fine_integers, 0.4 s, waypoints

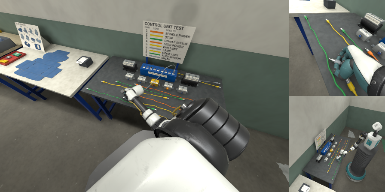R 522 -233 10, 9 40 -91, 94 -34 -5, 3, tips 18 35 106, 18 59 108, 7 45 61, -10 42 55, -22 42 50. Base. Head -40 55. Camera 47 -50 730, 43 -37 -82, -65 -76 0
52156,-23279,951,-23170,-16136,-4437,273,1767,3454,10562,1821,5914,10761,653,4542,6146,-999,4214,5522,-2205,4201,5034,0,0,0,-7066,9592

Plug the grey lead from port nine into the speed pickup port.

52137,-23306,1537,-23162,-16132,-4438,0,1886,4429,10111,2032,4854,10197,654,4538,6140,-1008,4332,5530,-2164,4197,5038,1,-5,1,-7037,9593
